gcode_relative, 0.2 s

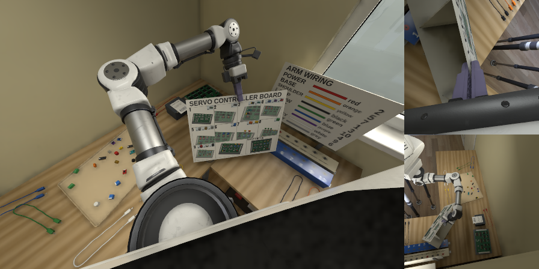R 620 -278 326, -50 -19 -84, -87 10 49, 3. Base. Head -15 55. Camera 240 -19 688, 55 -15 -82, -26 -97 0

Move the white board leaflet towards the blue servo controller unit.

G91 G1 X-37.1 Y-30.6 Z0.4 A0.2 B0.2 C-9.1 S0.3
